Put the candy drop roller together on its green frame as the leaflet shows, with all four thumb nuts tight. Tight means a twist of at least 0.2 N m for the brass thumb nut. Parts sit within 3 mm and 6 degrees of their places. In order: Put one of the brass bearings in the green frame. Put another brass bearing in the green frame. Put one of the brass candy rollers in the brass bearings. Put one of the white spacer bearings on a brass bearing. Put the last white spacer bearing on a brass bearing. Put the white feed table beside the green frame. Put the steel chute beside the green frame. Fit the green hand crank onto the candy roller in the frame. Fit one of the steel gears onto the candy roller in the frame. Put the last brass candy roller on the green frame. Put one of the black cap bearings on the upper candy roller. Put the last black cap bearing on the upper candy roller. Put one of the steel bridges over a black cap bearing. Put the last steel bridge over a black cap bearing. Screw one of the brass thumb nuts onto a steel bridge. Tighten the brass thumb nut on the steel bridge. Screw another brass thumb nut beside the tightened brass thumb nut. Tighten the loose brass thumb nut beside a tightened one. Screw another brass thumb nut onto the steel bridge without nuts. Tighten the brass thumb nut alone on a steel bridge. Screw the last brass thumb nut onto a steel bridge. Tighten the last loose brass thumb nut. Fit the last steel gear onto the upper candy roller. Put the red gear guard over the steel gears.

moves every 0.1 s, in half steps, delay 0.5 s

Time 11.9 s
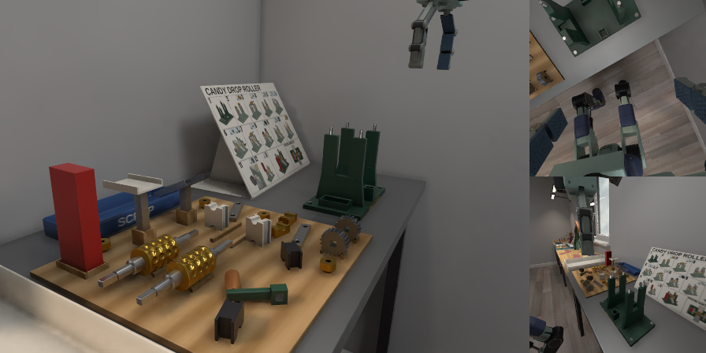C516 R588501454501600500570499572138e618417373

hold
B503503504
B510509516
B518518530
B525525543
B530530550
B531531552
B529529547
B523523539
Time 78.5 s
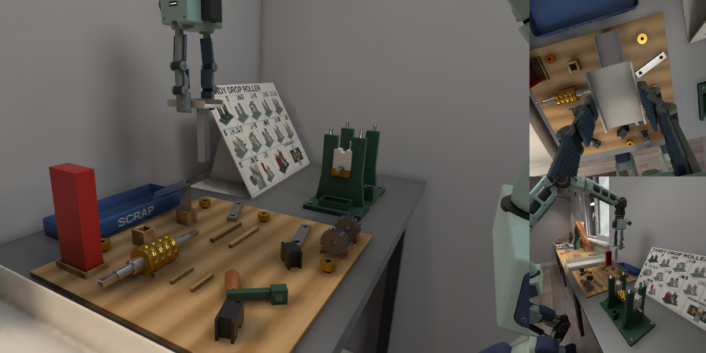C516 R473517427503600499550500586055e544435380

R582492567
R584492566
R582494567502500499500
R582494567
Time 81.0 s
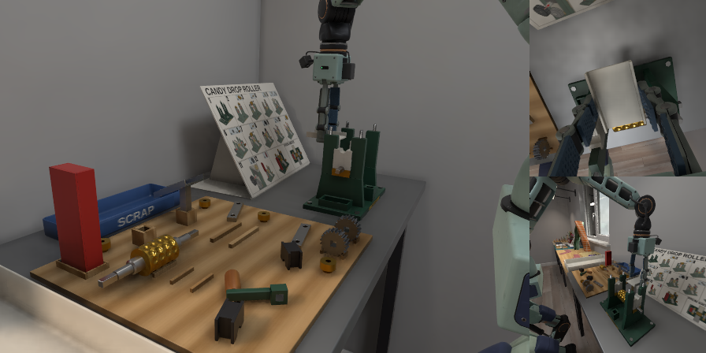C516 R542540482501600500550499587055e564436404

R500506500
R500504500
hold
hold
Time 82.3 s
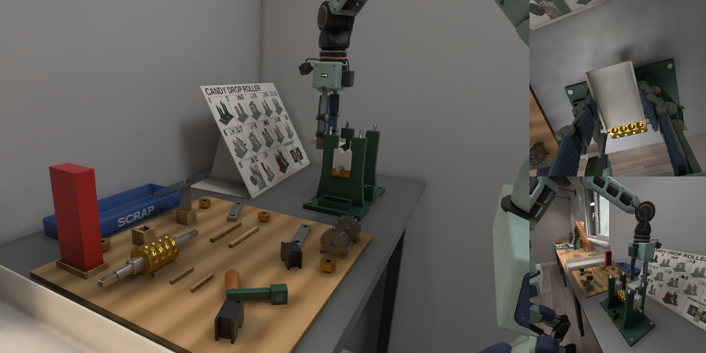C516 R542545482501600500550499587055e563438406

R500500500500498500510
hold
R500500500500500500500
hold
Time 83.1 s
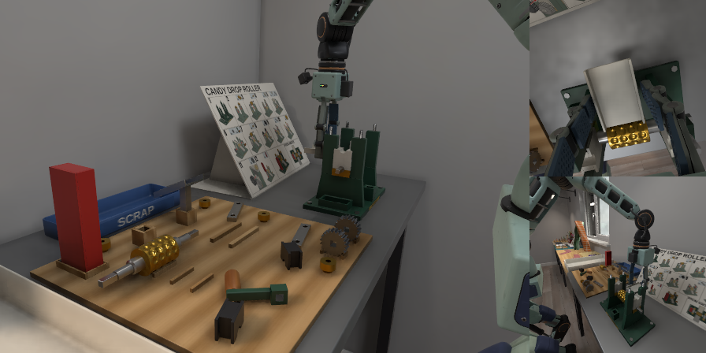C516 R542550482501600500549500587065e562439407

R500490500
R499474498
R489452492
R475440484
R449452466
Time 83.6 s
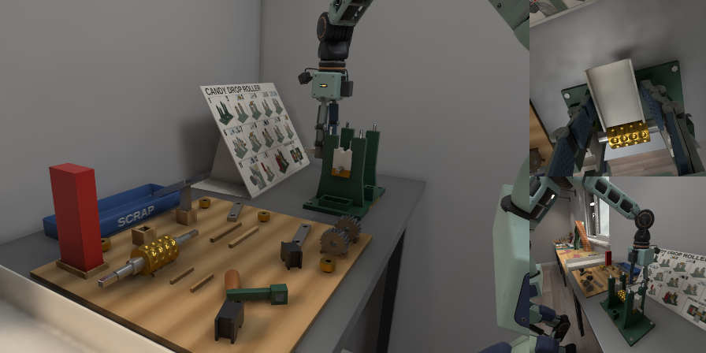C516 R542550482501600500549500587065e562439408

R427474451
R414490442
R413496441499500498505
R414500442
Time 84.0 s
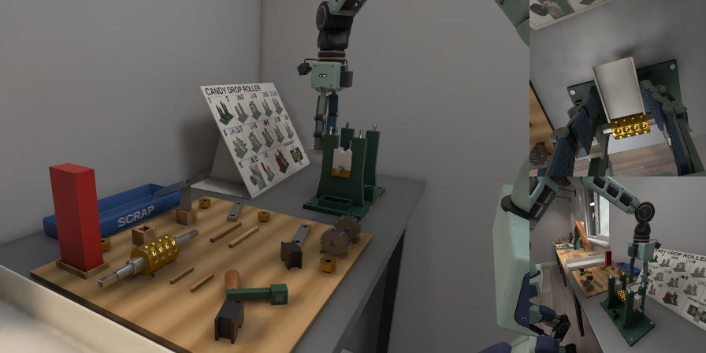C516 R540543481501600500549500587065e563437405

R414500442
R414498442
R414498442497500499500
R413498441
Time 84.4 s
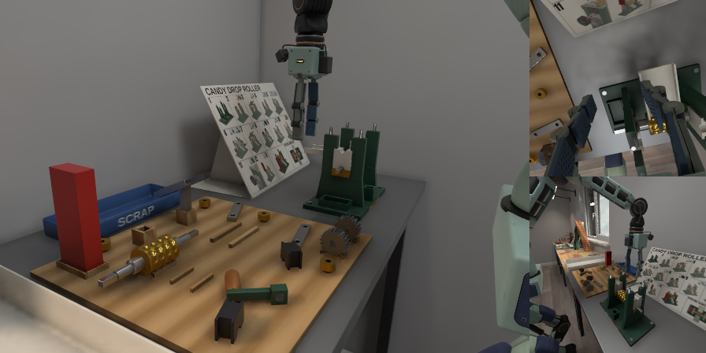C516 R524537471501600500549499587065e560434398

R414500442
R414500442
R411500442
R413498441
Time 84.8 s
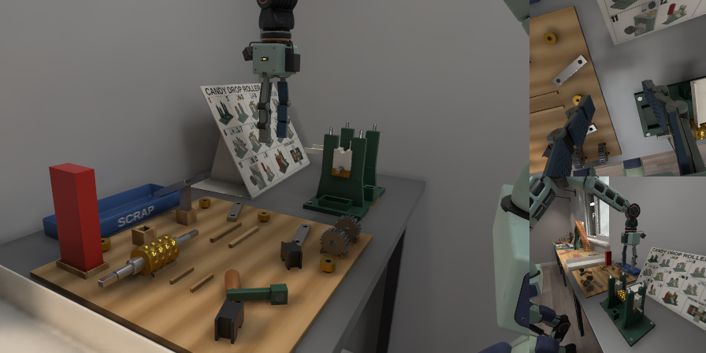C516 R505537458502600500550499587070e553435393

R414498442500500500500
R420504446
R425510450
R445522462498500501500
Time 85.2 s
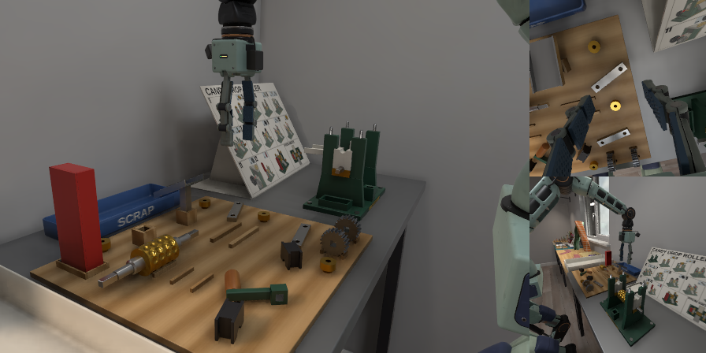C516 R486537446502600499550500587070e545438389

R463532475
R483530489
R494522497500500500500
hold
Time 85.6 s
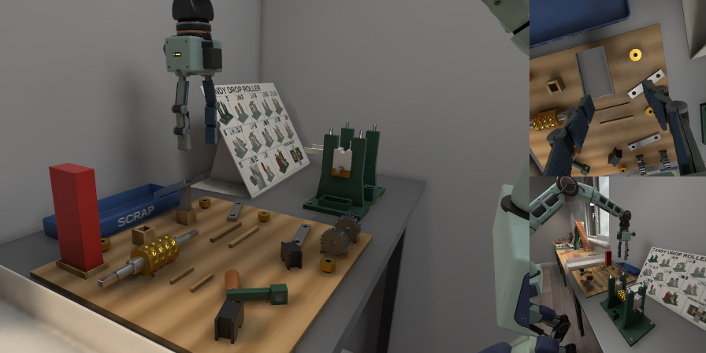C516 R468537433503600499550499587070e536443385

R500504500
hold
hold
R499510503
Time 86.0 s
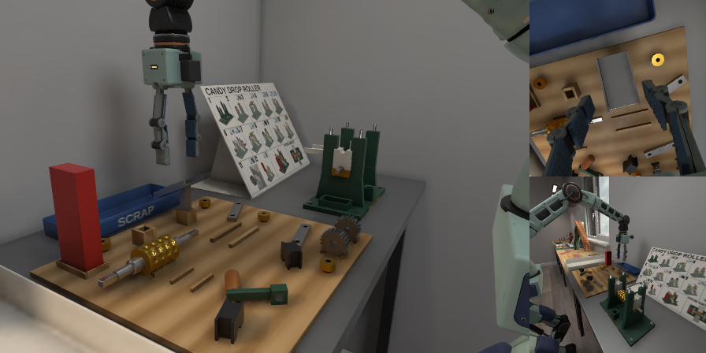C516 R461543429503600499550500587070e530449384

R500522504499502498500
R500540504e485518501
R499550503
R500548500
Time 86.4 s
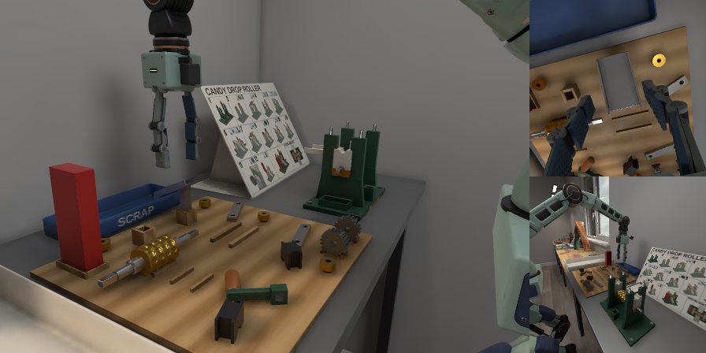C516 R461544429503600499550500587070e530449384

R502542499
R500528500
R500518500
R500508500
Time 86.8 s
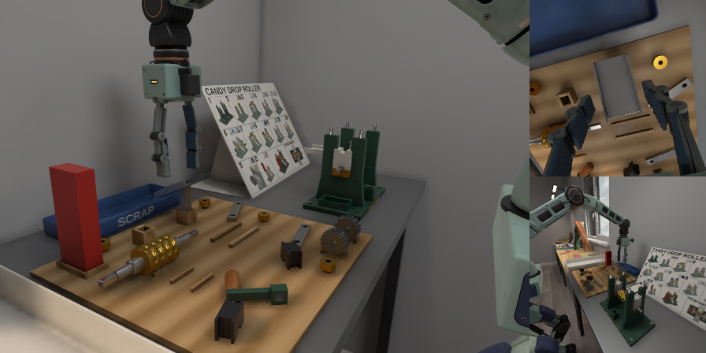C516 R461550429504600498551500586070e528452385

hold
hold
R500500500498500501474
hold
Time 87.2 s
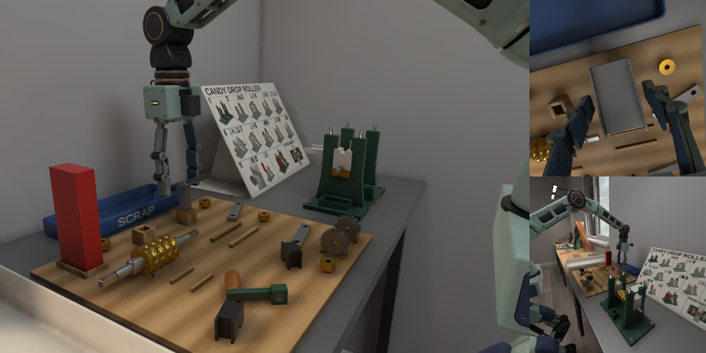C516 R461558429504600498551500586070e526455386

R500500500500500500500
hold
hold
hold
R500494500
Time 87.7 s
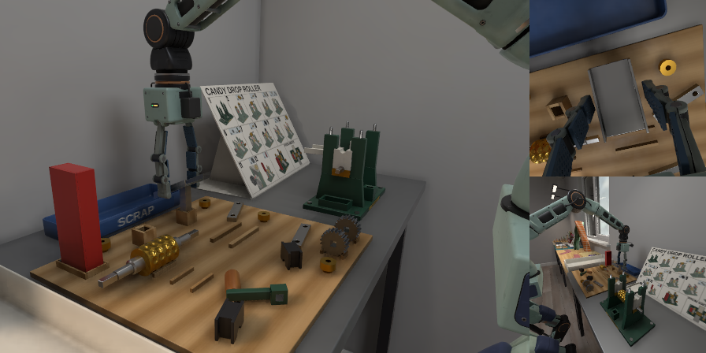C516 R461559429504600498551500586068e526455386

R500484500
R500468500
R500452500
R500452500
